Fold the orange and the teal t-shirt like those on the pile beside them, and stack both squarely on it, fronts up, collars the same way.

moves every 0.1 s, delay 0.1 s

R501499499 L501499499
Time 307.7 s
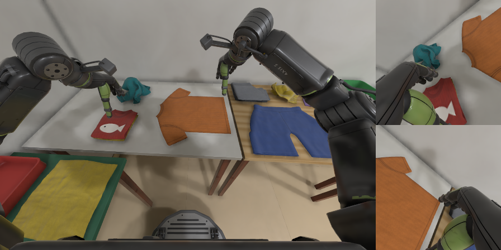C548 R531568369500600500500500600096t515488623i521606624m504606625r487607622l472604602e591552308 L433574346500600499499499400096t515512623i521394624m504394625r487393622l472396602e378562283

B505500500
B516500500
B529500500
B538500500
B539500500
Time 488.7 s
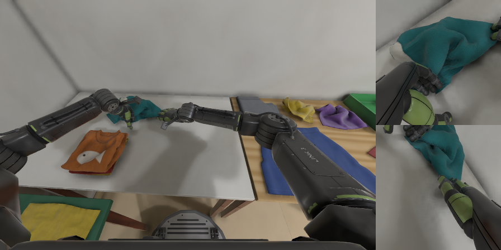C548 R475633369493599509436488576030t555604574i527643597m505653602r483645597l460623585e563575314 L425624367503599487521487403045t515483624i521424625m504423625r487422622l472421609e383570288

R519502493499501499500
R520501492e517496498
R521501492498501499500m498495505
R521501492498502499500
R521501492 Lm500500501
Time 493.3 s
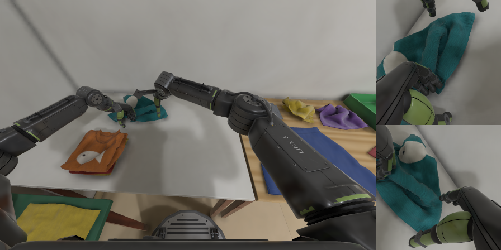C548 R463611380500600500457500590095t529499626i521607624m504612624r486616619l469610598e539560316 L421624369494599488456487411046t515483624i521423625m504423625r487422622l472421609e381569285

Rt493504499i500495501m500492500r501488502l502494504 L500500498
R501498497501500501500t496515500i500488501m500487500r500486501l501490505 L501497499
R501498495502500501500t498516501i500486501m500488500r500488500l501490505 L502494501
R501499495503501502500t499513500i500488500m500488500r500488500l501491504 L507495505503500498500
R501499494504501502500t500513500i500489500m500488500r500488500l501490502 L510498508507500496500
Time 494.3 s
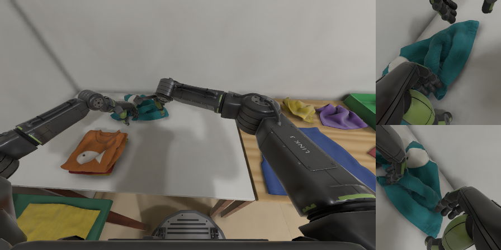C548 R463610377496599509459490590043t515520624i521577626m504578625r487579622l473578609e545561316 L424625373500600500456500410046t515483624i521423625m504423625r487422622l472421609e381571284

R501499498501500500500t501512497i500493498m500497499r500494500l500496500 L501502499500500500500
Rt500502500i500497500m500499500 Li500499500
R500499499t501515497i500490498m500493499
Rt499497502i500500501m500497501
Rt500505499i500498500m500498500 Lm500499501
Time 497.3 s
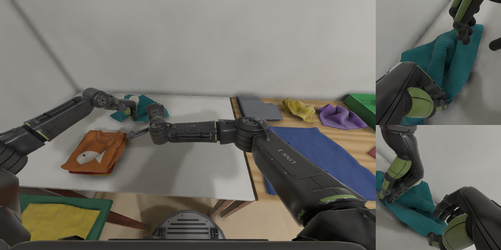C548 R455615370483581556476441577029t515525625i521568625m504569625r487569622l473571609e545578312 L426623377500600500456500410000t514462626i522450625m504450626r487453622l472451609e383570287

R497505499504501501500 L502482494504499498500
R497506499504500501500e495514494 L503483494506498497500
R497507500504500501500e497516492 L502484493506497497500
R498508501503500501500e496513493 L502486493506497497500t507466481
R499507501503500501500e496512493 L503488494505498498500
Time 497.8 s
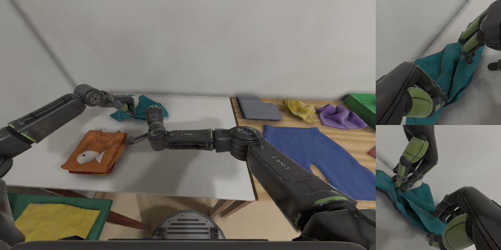C548 R452618370481576563478435572029t515525625i521568625m504569625r487569622l473571609e543585309 L427614374504600508459509409000t513455624i521451625m505449625r487453622l472451609e379568282

R500505501503500501500e497510494 L502492495503499499500
R500502500 L502495498502500499500
L501498499
Lm500512494
hold
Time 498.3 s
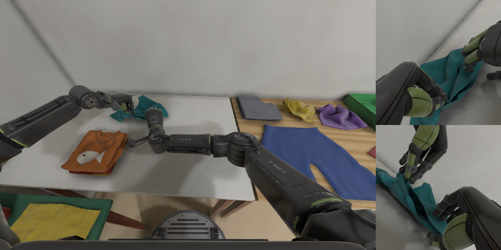C548 R452620371480573565479432570029t515525625i521568625m504569625r487569622l473571609e542589307 L428611373506599514461515409000t513454623i522451625m505448626r487453622l472451609e377567279

hold
hold
hold
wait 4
R497497501500502500500 L500497499
R493496503500503500500 L499496499
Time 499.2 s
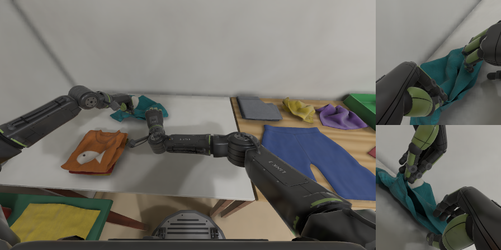C548 R452620371480573565479432570029t515525625i521568625m504569625r487569622l473571609e542589307 L428611373507599514461515409000t512453623i521452625m501448626r487453622l472451609e377567279

R492495504500504500500 L498495499
R493496505500504500500 L499495499
R495497507500504500500 L499495499
R498498508500504500500 L499495499
R499498509
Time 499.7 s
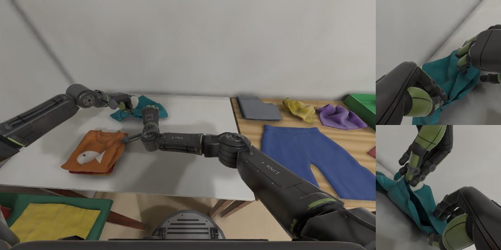C548 R448619374485573566484432571029t515525625i521568625m504569625r487569622l473571609e534588306 L427610373506599514461515409000t512453623i521452625m501448626r487453622l472451609e377567279

R500498511500502500500
R500498513500502500500
R500498514501502501500
R501498515
R502499515500500500500
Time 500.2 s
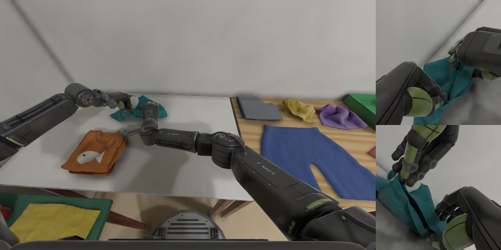C548 R447619381488573567487432572029t515525625i521568625m504569625r487569622l473571609e528587305 L426609373506599514461515409000t512453623i521452625m501448626r487453622l472451609e377566279

R504499515
R505498513
R507498510
R508498506
R506499503
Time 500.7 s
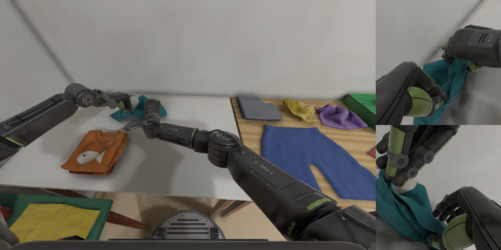C548 R449619389488573567487432572029t515525625i521568625m504569625r487569622l473571609e526585305 L426609373506599514461515409000t512453623i521452625m501448626r487453622l472451609e377566279

hold
hold
hold
hold
hold
R502496500502499501500 L502499498
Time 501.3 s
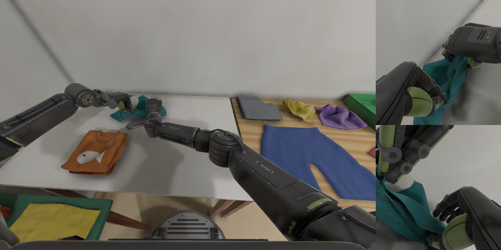C548 R450619390488573567487432572029t515525625i521568625m504569625r487569622l473571609e527585305 L426609373507599514461515409000t512453623i521452625m501448626r487453622l472451609e377566279

R504494502504499501500
R506493503505499501500e504496503 L502498497
R507493504505499501500e505496504
R509492505505498501500 L501499498
R511493505504497501500 L501499498
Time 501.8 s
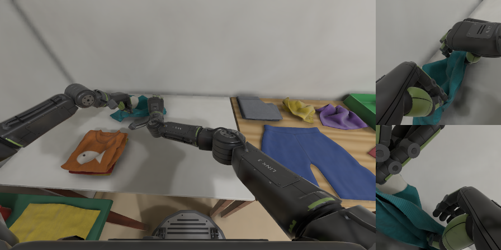C548 R452616392486568572487427566029t515525625i521568625m504569625r487569622l473571609e529584306 L427609372507599514461515409000t512453623i521452625m501448626r487453622l472451609e376566278

R513493505504497501500 L502498497
R514494505504498501500 L502498497
R514495504504498501500 L502498497
R514496504503497501500
R513497504502497500500 L501499497
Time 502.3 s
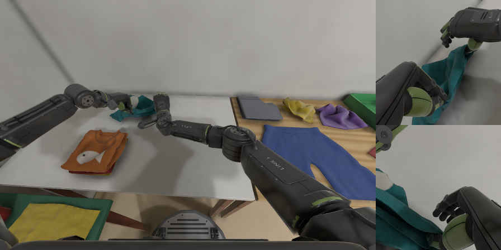C548 R458613395481562576485422560029t515525625i521568625m504569625r487569622l473571609e537584309 L427609371507599514461515409000t512453623i521452625m501448626r487453622l472451609e376566278

R513497504501497500500 L501499497
R511497503
R509498502501498501500 L502498498
R506498500
hold
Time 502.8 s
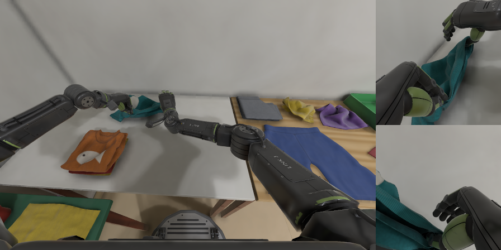C548 R464612398477561576482420558029t515525625i521568625m504569625r487569622l473571609e544584310 L427609371507599514461515409000t512453623i521451625m501448626r487453622l472451609e376566277

hold
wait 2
R505498500500501500500
R509498501501502500500 L501499498
R512498502501503500500t499501499
R513497502501504500500 L500499498
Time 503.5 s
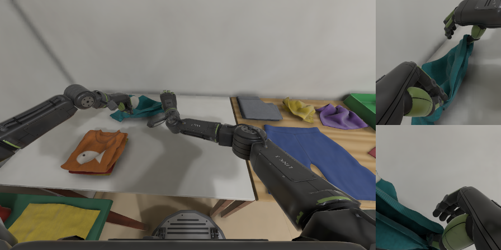C548 R466612398478560577483420558029t515525625i521568625m504569625r487569622l473571609e546584310 L427609371507599514461515409000t512453623i521451625m501448626r487453622l472451609e376566277

R514497502501504500500e504498501
R515497501501504501500t499500500e506498501 L500498498
R516496501502504501500e507500500
R516497500502504500500e506501500
R516497500501505500500
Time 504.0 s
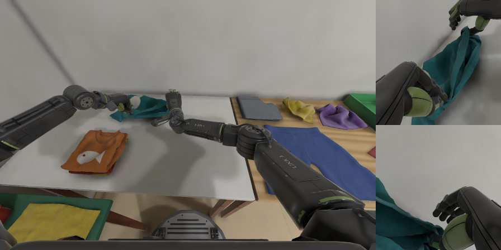C548 R473611399484558579488419557028t515526624i521568625m504569625r487569622l473571609e550584310 L427609370506599514461515409000t512453623i521451625m501448626r487453622l472451609e375566277

R515497499501505500500t501500500 L501499498
R514497499501504500500 L500499498
R513497499501503500500
R512497499501503500500
R510498499501503500500 L501498498
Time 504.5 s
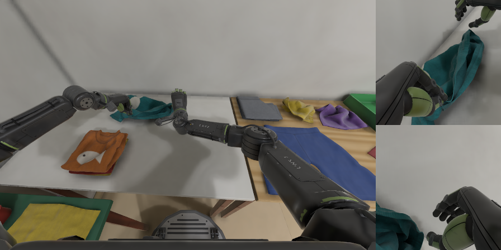C548 R481610400490557582493418556028t515526624i521568625m504569625r487569622l473571609e554585310 L427609370507599514461515409000t512453623i521452625m501448626r487453622l472451609e375566276

R506498499501502500500
L500499499
hold
hold
hold
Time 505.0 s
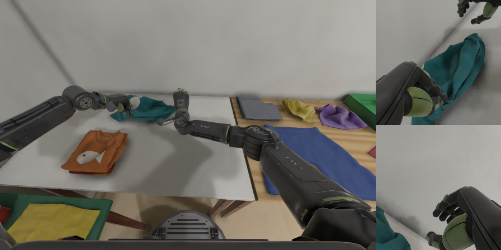C548 R484610400493556583494417556028t515526624i521568625m504569625r487569622l473571609e555586310 L426609370507599514461515409000t512453623i521452625m501448626r487453622l472451609e375566276

R501499499
R505498497t500491500i500509500m500509500r500509500l500509500 L502495499
R512497493499498500500 L504488499501500500500
R519496490498496500500m500507500 L507482499
R523494487498495500500e534493499 L508480499501500500500
R523494484498495500500e535491498 L509479500502500500500
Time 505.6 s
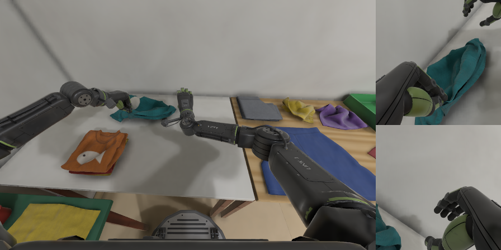C548 R490609397490558581492418557045t515517624i521577625m504577625r487578622l473579609e562585309 L428604370507599515461516409000t512453623i521452625m501448626r487453622l472451609e375565277

R523495482497495500500 L509477500502500499500e501493504
R523494480497494500500 L509476500e502491506
R523494478497494499500 L510475500502500499500
R522495477497493499500 L512475500
R519494475497490499500 L513474500503500499500
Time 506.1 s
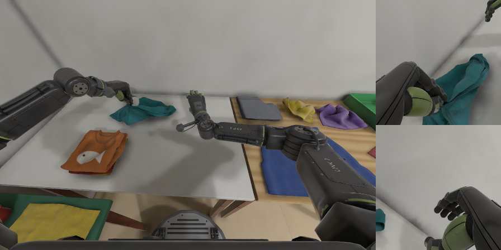C548 R501607386482562576485422560045t515517624i521577625m504577625r487578622l473579609e582580306 L433592370508598518461520410000t512453623i521452625m501448626r487453622l472451609e375562279

R518495474496489499500 L515473500504500499500
R516495473496489499500e532485485 L517473500504500499500
R514495474497490499500e529485485 L518473500504500498500
R512496475497490499500 L518473501504500498500
R509497476497491499500 L518473501504500498500
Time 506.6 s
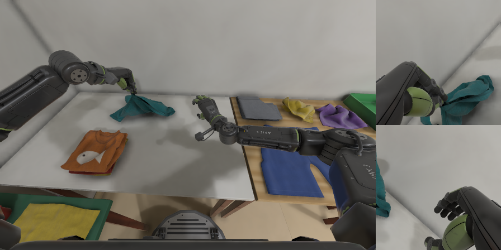C548 R509605371469567567471426560045t515517624i521577625m504577625r487578622l473580609e600574298 L441578371511596525462527412000t512453623i521452625m501448626r487453622l472451609e378559283

R507496478497492499500 L519473500504500499500
R505497483498494499500 L518473499504500499500
R503498491 L517473499504500498500
L517474499504500498500
L516474498504500498500
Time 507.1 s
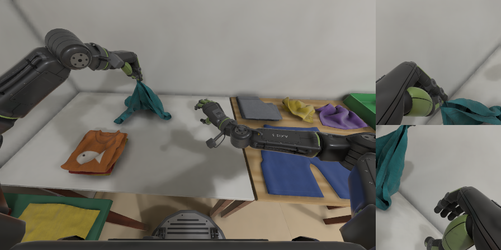C548 R512604363463570561464428560045t515517624i521577625m504577625r487578622l473580609e608570291 L451563372514594532463534414000t512453623i521452625m501448626r487453622l472451609e382556289

L515475498504500498500e506488508
L514475498504500498500e507489508
L513476498504500499500
L512477498504500499500
L512478498504500498500
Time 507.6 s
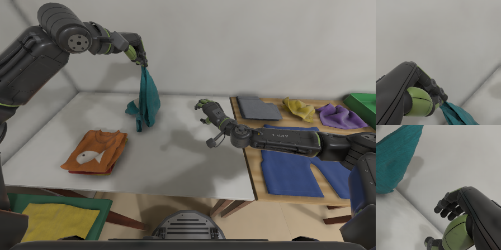C548 R512604363463570561464429560045t515517624i521577625m504577625r487578622l473580609e608570291 L459550372516591538464542417000t512452623i521452625m501448626r487453622l472451609e386551294

L511480498503500498500
L510481499503500499500
L509483499503500499500
L507487498502500499500
L503493498
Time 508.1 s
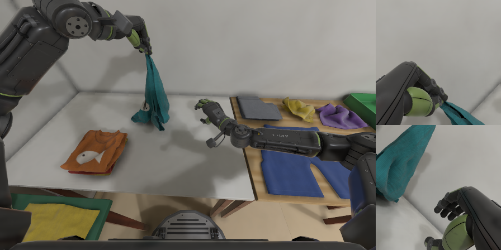C548 R512604363463570561464429560045t515517624i521577625m504577625r487578622l473580609e608570291 L465540372519588543465547419000t512452623i521452625m501448626r487453622l472451609e389547297

hold
hold
L500499499
hold
R500499499 L500499499
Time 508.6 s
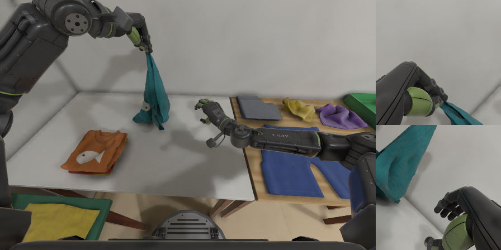C548 R512604363463570561464429560045t515517624i521577625m504577625r487578622l473580609e608570291 L465539372519588544465548419000t512452623i521452625m501448626r487453622l472451609e390546298

R499499499
L499499499
hold
hold
hold
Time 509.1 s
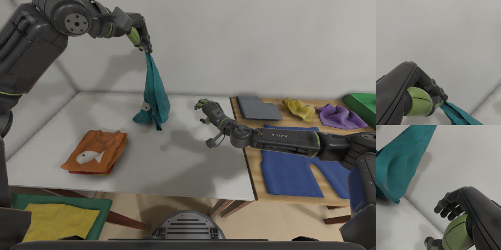C548 R511604363463570561464429560045t515517624i521577625m504577625r487578622l473580609e608570292 L465539372519588544465548419000t512452623i521452625m501448626r487453622l472451609e390547298

hold
hold
hold
hold
hold
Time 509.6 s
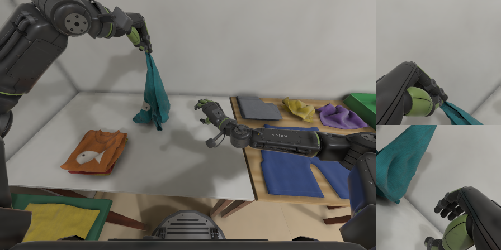C548 R511604363463570561464429560045t515517624i521577625m504577625r487578622l473580609e608570292 L465539372519588544465548419000t512452623i521452625m501448626r487453622l472451609e390547298

hold
hold
hold
hold
hold
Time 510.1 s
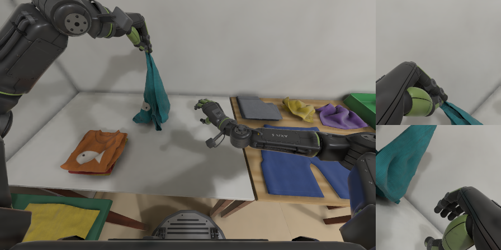C548 R511604363463570561464429560045t515517624i521577625m504577625r487578622l473580609e608570292 L465539372519588544465548419000t512452623i521452625m501448626r487453622l472451609e390547298

hold
hold
hold
R497498493499502504500t500494500i500506500m500506500r500505500l500506500
R494496486497504507500t500492500i500507500m500508500r500507500l501504500e498505500
R491495482496505509500l500504500e497506501
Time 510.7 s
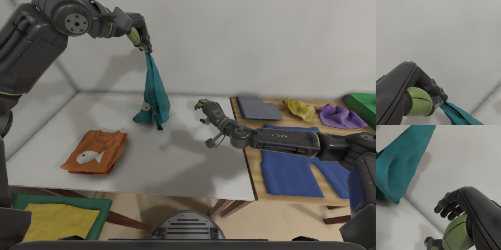C548 R511604362462569561466428561047t515516624i521578625m504578625r487579622l473581609e608571291 L465539372519588544465548419000t512452623i521452625m501448626r487453622l472451609e390547298

R490494481496505510500i500503500m500503500l500503500e495509501
R488494480495506511500e493512502
R487495480495506512500e491514503
R486495481495506512500
R485495483494507513500
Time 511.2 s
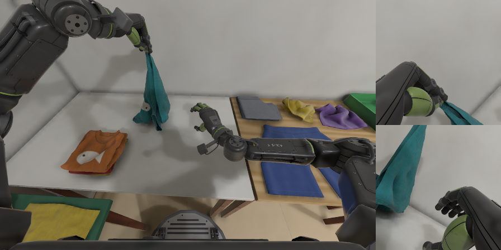C548 R505601352455567560487429570061t515509624i521584625m504584625r487585622l472587609e605577292 L465539372519588544465548419000t512452623i521452625m501448626r487453622l472451609e390547298

R484496486494508514500
R484496490494508514500
R483496494495507514500
R482497497497507515500e475520505
R481498498498507516500e473520504
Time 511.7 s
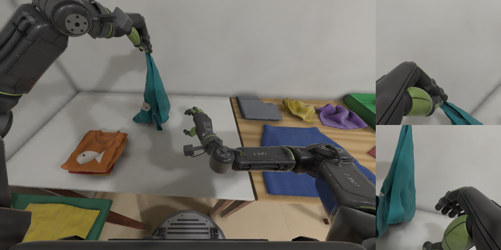C548 R496599345447560559515438577061t515509624i521584625m504584625r487585622l473587609e595588295 L465539372519588544465548419000t512452623i521452625m501448626r487453622l472451609e390547298

R481498498497507516500
R481498498497507515500
R482499498498507514500
R482499498498507513500
R482499498498506513500e472514499
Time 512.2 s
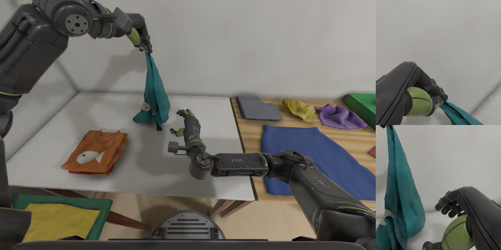C548 R485598345439546564542450576061t515509624i521584625m504584625r487585622l473587609e579600295 L465539372519588544465548419000t512452623i521452625m501448626r487453622l472451609e390547298

R483499498498505512500e474511499
R485499499499505511500e475511497
R487499499499505510500e477510496
R488499498499504509500e480508496
R493500498499502505500
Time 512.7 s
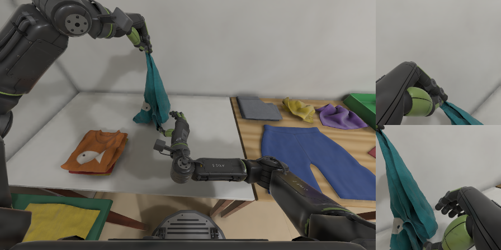C548 R476597345437535570560464572061t515509624i521584625m504584625r487585622l473587609e565607294 L465539372519588544465548419000t512452623i521452625m501448626r487453622l472451609e390547298

R499499499500501502500
hold
R501499499500500500500
R501500500
R500500503
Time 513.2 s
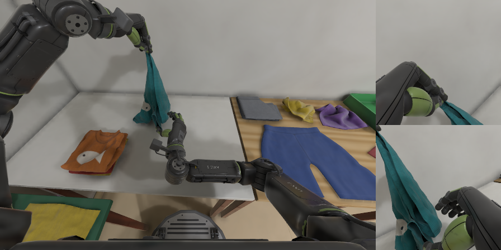C548 R474597345437532571563468571061t515509624i521584625m504584625r487585622l473587609e562608293 L465539372519588544465548419000t512452623i521452625m501448626r487453622l472451609e390547298

R500499507
R500499509
R500499511
R500499512
R500500512e500495506
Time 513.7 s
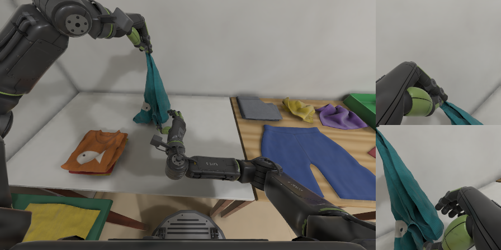C548 R473598349437532571563468571061t515509624i521584625m504584625r487585622l473587609e562607294 L465539372519588544465548419000t512452623i521452625m501448626r487453622l472451609e390547298

R501500513
R502499514
R503498514
R504499513
R504499512
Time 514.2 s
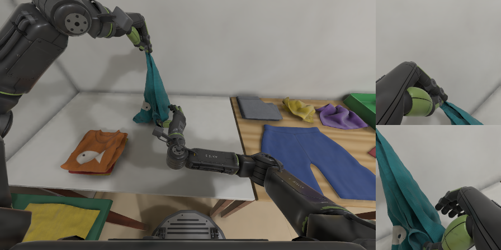C548 R473598357437532571563468571061t515509624i521584625m504584625r487585622l473587609e562605296 L465539372519588544465548419000t512452623i521452625m501448626r487453622l472451609e390547298

R504499510
R505498509e504494504
R505498507
R504499503
hold
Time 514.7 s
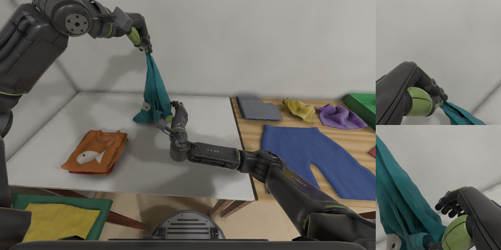C548 R475598363437532571563468571061t515509624i521584625m504584625r487585622l473587609e564603298 L465539372519588544465548419000t512452623i521452625m501448626r487453622l472451609e390547298

hold
hold
hold
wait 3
R499498495
R497498490
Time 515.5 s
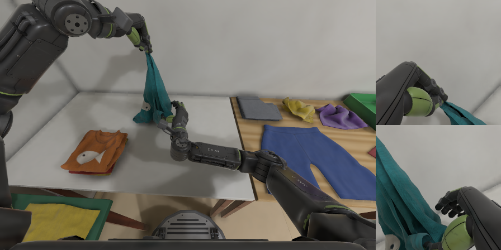C548 R476598363437532571563468571061t515509624i521584625m504584625r487585622l473587609e564603298 L465539372519588544465548419000t512452623i521452625m501448626r487453622l472451609e390547298

R497499487
R497499486
R498499485
R499499484e499502498
R500498481
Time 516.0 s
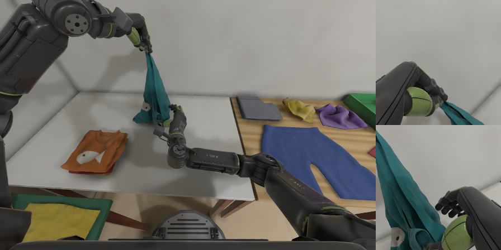C548 R474598356437532571563468571061t515509624i521584625m504584625r487585622l473587609e562605296 L465539372519588544465548419000t512452623i521452625m501448626r487453622l472451609e390547298

R501495480
R501494484
R501492489
R502490494
R503488499
